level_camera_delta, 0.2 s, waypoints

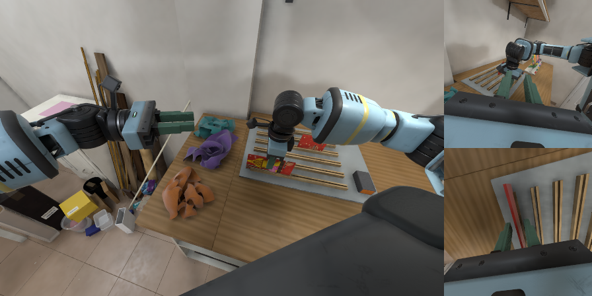R 163 440 348, 0 100 0, 25 -1 97, 26. L -74 230 296, 99 5 15, 15 0 -99, 26. Base. Camera 512, 0 73 68, 100 0 0

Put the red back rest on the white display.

R500499500500500500474 B500500500
